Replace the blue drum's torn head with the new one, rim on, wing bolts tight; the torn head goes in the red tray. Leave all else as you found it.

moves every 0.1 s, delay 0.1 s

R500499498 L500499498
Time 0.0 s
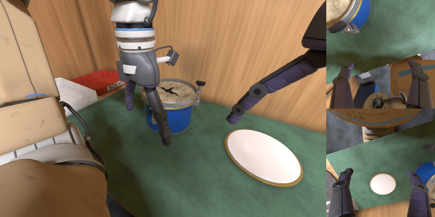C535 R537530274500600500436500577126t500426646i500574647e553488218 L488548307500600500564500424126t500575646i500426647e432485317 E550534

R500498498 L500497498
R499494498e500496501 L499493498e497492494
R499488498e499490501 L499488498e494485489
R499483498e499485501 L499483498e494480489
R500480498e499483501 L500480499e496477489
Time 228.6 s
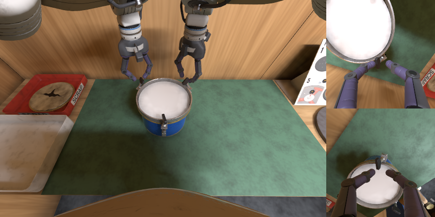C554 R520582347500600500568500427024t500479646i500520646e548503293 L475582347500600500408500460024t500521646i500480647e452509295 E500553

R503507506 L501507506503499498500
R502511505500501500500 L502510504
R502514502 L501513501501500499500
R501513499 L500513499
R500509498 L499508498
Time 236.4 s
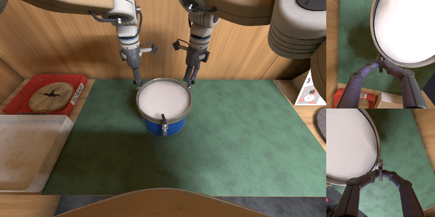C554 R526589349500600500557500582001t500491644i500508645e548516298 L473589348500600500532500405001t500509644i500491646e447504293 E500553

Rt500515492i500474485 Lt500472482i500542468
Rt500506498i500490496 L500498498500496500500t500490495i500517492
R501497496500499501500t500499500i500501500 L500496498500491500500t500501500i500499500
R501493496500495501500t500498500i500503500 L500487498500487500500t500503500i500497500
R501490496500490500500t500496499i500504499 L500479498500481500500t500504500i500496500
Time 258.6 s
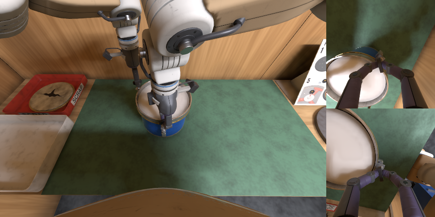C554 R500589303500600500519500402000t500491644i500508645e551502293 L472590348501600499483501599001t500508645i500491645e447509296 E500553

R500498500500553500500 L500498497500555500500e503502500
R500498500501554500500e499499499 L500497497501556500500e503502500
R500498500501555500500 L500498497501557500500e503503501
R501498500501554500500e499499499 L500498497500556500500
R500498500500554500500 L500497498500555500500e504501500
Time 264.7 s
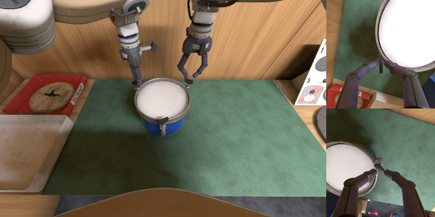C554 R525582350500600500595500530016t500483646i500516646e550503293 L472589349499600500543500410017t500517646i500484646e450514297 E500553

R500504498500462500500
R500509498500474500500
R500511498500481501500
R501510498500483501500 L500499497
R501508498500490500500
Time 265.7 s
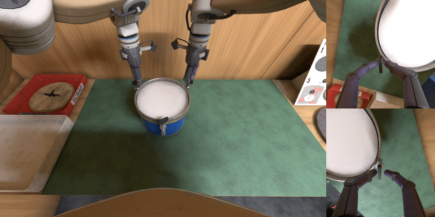C554 R525588350500600500550500586016t500483646i500516646e550505295 L472589349499600500543500409017t500517646i500484646e450515297 E500553

hold
hold
R499500498500502500500t500505500i500496501 L496501496500502500500t500495500i500504500
R498501498500504500500 L495502495500504500500
R498500498500508500500t500505500i500495500 L495501496500508500500t500495500
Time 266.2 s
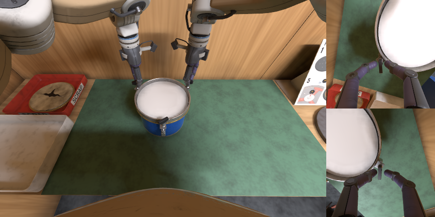C554 R525588350500600499551501586014t500485646i500515646e550505295 L472589349499600500542500409015t500516646i500484646e449514298 E500553

R500499498500515500500t500506500i500494500 L498499497500515500500t500495500i500504500
R501499498501532500500t500501500i500494500 L499499497500532500500t500495500i500504500
R501499499501547500500t500502499i500498499 L500499497500547500500t500500499i500504500
R501499499500555500500t500518491i500476487e496518507 L499499498500555500500t500492496i500511495
R500499498500556500500t500533479i500458468 L499500498500556500500t500476486i500534479
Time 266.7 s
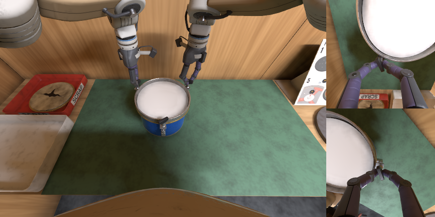C554 R524589350500600500584500554007t500487647i500511648e550507296 L471589348499600500496500400007t500511647i500488647e446511298 E500553

R500499498500557500500t500541468i500450452 L499499498500556500500t500463474i500548459
R501498498500557500500t500539470 L499498498500556500500t500462471i500550454e501500500
R501498498500555500500i500450453e493508501 L500498498500555500500e502505502
R501498497500556499500e496502499 L500498498500557500500t500464472e503505502
R501497497500556499500e496501499 L500498497500557500500t500464473
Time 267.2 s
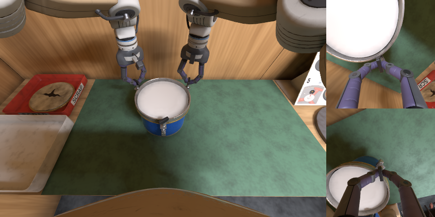C554 R524589350499600500589501454001t500491645i500509646e548514298 L471590348500600500412500452001t500508645i500490645e445509296 E500553

R501497497500557500500e497502500 L500498497500556500500e504503500
R500498497501558500500e497503500 L500498497500557500500e505506502
R501498497500557500500e496504500 L501498498500557500500
R501498497500557500500e496504500 L500498497500557501500e505503500
R500498497500557500500e496503500 L500498497500557501500
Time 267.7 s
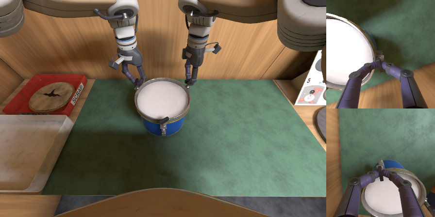C554 R524589350500600500505500400001t500492645i500509646e548513297 L471590348501600500415501552001t500508645i500490645e444508296 E500553

R501498497501557500500e496503500 L500498497500557500500e505504501
R501498497501557500500e497503500 L500498497500557500500e504506502
R501498497500556500500e496504500 L500498498500556500500e505506501
R501498497500556500500e495503500 L500498498500557500500e505503500
R502498497500556500500e496503500 L500498498500556500500e504502500
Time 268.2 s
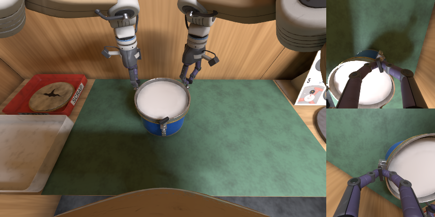C554 R524589350500600500416500446001t500491645i500509646e547513297 L471590348500600499503501600001t500508645i500490645e445508296 E500553

R502498497500557500500e497503500 L500498498501556500500e503502500
R502498497500556500500e496504500 L500498498501555500500e503503500
R501497497500556500500e497504500 L499498498500556500500e503504501
R501498497500557500500e497503500 L499498498500557500500e503505502
R502498498500557500500e497502500 L499498498500556500500
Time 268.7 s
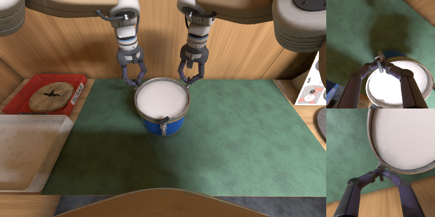C554 R524589350500600499411500545001t500492645i500509646e547514297 L471590348500600499588500548001t500508645i500490645e446508296 E500553

R502498497500556500500e498503500 L499498498500556500500e502501500
R502498497501557500500e496504500 L499498498501557500500
R502498497500557500500e496506501 L498498498500557500500
R501497497500556500500e494506500 L498497498500556500500
R502498497500549500500 L499498499500554500500
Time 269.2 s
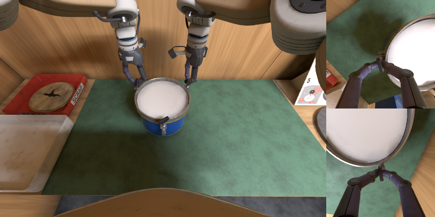C554 R524589350500600499494501600001t500491645i500509646e547515298 L471590348500600500585500447001t500508645i500490645e446506295 E500553

R502498497500540500500e493509500 L499498499500549500500
R501498497500525500500 L499497498500532500500
R501498496500512499500 L499497498500515500500
hold
hold
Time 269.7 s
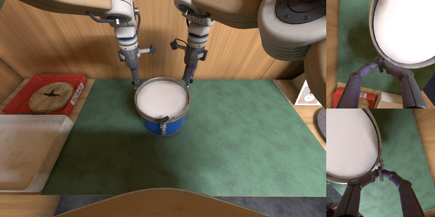C554 R524589350500600499553501585001t500491645i500509646e544517297 L471590348500600500531500405001t500508645i500490645e446504293 E500553

R502497496500495500500t500530481i500458468 Lt500472482i500542468
R502495496500490501500t500511495i500483492 L499496498t500490495i500517492
R502487496500486501500t500499500i500501500 L499491498500499500500t500501500i500499500
R502479496500481500500t500497500i500503500 L499487498500498500500t500503500i500497500
R502483496501467500500t500496499i500505500e504483495 L500484498t500503499i500496500
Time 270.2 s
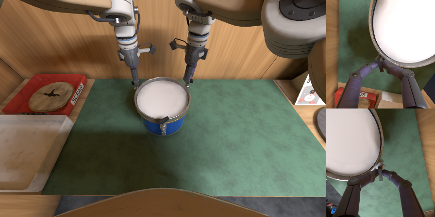C554 R524587350500600499542501591004t500489646i500509646e545515297 L471589348499600500531500405004t500510646i500490646e446503293 E500553

R501494496500453500500t500495500i500505500e508485497 L500485497500498500500
R501499497500447500500t500496500 L501486498500498500500t500503500
R501500498500445500500 L502487497500497500500t500503501i500498500
R501499498500445500500t500498501 L506491488t500503501
R500499498500447501500 L511497476500498500500i500498501
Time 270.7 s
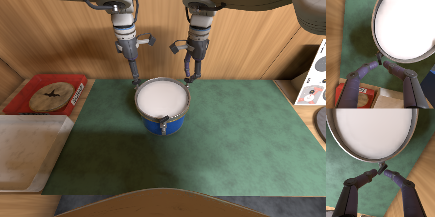C554 R525584350501600500461501592015t500484645i500516647e548507295 L471582348500600500535500406012t500514645i500486646e447500292 E500553

R500498498500445501500 L516499468500497500500
R501498498500446500500 L519499464e496493496
R500499498500446500500 L522500460499498500500t500501500
R499500498500446500500 L524500457499497500500
R500499498500446500500 L524500456
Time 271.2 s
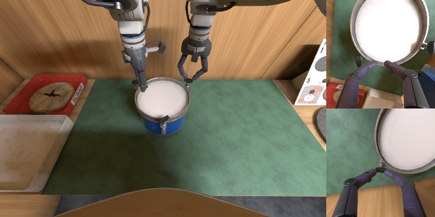C554 R525583350501600500401501515017t500483646i500516647e549504294 L481581332500600501539501408017t500516646i500483647e444494288 E500553

R501498498500445500500 L525500454500498500500
R501498498500446500500 L523500458500498500500
R500499499500445500500 L521500462499497500500
R500499499500445500500 L518499468
R500499498500446500500 L514500473499498499500
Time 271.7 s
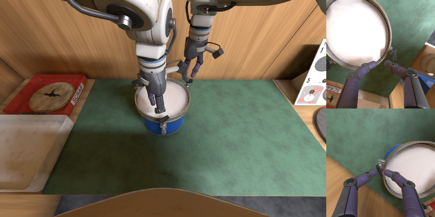C554 R525583350500600500435500424017t500483646i500516647e549504294 L493582310499600501543501410017t500517646i500483647e446491285 E500553

R500498498501444500500 L509505482499498499500
R500499498501444500500 L503509493499497500500
R500499499500446500500 L500510499500498500500
R500499499500445500500 L499510499500498500500
R500498498500446500500 L499509499
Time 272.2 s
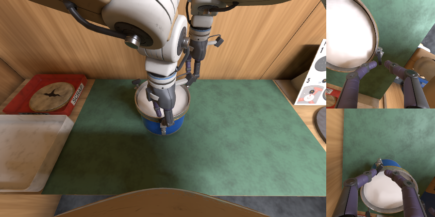C554 R525583350500600500530500405017t500483646i500516647e549503294 L497585303499600500547500412017t500517646i500483647e448492285 E500553

R500498498500445500500 L500507499
R500498498500446500500
R500499498500446500500
R500499499500445500500 L499499499
R500499499500446500500
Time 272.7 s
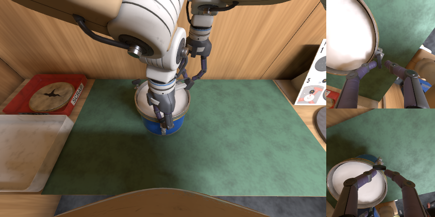C554 R525583350500600500597500476017t500483646i500516647e550503293 L497588303499600500548500412017t500517646i500483647e449494287 E500553

R500499498500446500500
R500499498500446500500
R500498498500446500500
R500500498500448500500
R500508498500460500500
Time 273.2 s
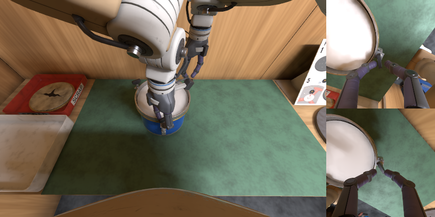C554 R525583350500600500573500569017t500483646i500516647e549504294 L497589303499600500548500412017t500517646i500483647e449494287 E500553

R500515499500475500500
R500512499500488500500
R500505498500495500500
R500501498
hold
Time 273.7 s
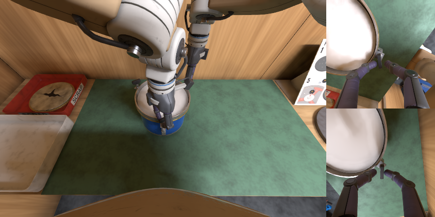C554 R525588350500600499537501593017t500483646i500516647e549506295 L497589303499600500548500412017t500517646i500483647e449494287 E500553

hold
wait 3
L500498500
hold
hold
hold
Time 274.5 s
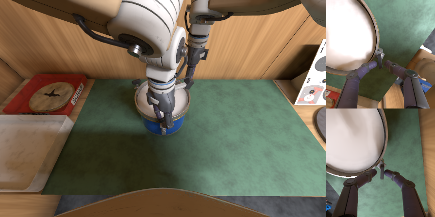C554 R525589350500600499537501593017t500483646i500516647e549506295 L497588303499600500548500412017t500517646i500483647e449494287 E500553

R499499500500501500500t500506500i500495500 L503500502500502500500t500496501i500506500
R498499502500504500500 L506500504500504499500
R499499502500509500500t500506500i500495500 L505500502500508500500t500495500i500506500
R500499500501515500500t500506500i500495500 L501499500500512500500t500494500i500506500
R500499498501531500500t500501500i500495500 L500499499500511500500t500494500i500506500
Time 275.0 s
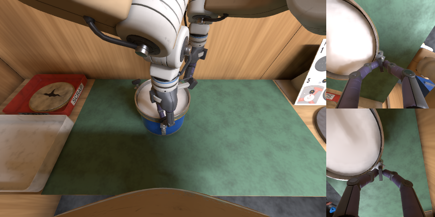C554 R524589351500600499546501589006t500489647i500511647e548508296 L499589305499600500540500408007t500512646i500489647e451495286 E500553

R500499498500547500500t500508496i500489495e495515505 L500499499501507500500t500492496i500512494
R500499499500554500500t500524486i500467479 L499499499501505500500t500477486i500534477
R500499498500556500500t500537474i500452459 L499499499500505500500t500465474i500548457
R500499498500556500500t500539469i500450452 L499498499500506500500t500462470i500550451
R501498498500556500500t500539470i500450453e494508501 L500498499500506500500t500462471i500550452
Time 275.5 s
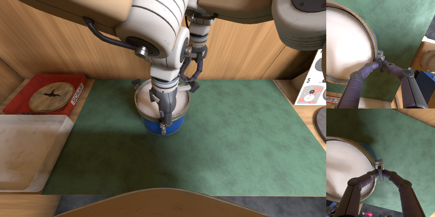C554 R524589351499600500598501520001t500491646i500509646e547513297 L499589305499600500527500404001t500509645i500492646e451494285 E500553

R501498497500557499500t500538471e497503500 L500498499500506500500
R501498497500555499500e499501500 L500498499500505500500t500463472
R500498497500555500500e498502500 L499498499500505500500
R500498497501556500500e498502500 L499497499500506499500
R500498497500557500500e498502500 L499497499500506499500
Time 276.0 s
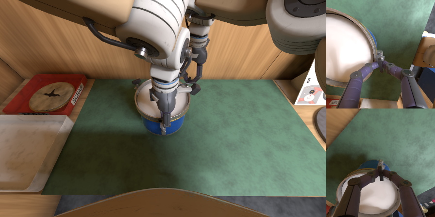C554 R524589351500600500566500425001t500492645i500509646e546515298 L499589305499600500517500401001t500509645i500492646e452494285 E500553

R500498497500556500500e497503500 L500498499500505500500
R500498497500556500500e497503500 L500498499500505500500
R500498497500557500500e497503500 L500498499500506500500
R500498497500556500500e497503500 L500497499500506500500
R500498497500557500500e498502500 L500497499500506500500
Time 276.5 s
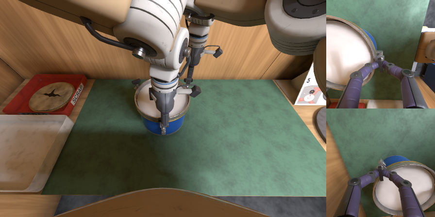C554 R524589351500600500469500405001t500492645i500509646e546515298 L499589305500600500507500400001t500509645i500492646e451493285 E500553

R500498497500557500500e497503500 L500498499500506500500
R500498497500557500500e497503500 L500498499500505500500
R500498497500555500500e497502500 L499498499500505500500e498504504
R500498497500555500500e497502500 L499498499500506500500e498505505
R500498497500557500500e498502500 L499498499500506500500
